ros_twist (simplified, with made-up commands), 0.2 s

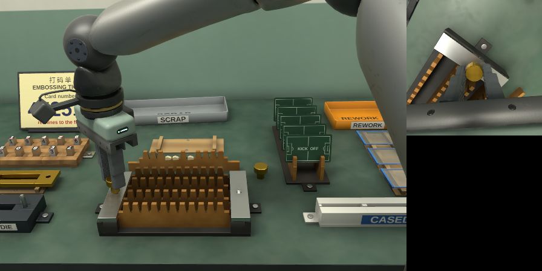R 354 443 869, 0 0 -100, 73 68 0, 25. Camera -205 260 1239, 88 5 -47, 4 -100 -3

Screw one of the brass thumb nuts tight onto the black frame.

twist: {linear: {x: 0.000, y: 0.002, z: -0.001}, angular: {x: 0.00, y: 0.00, z: -2.14}}
gripper: {position: 0.001}
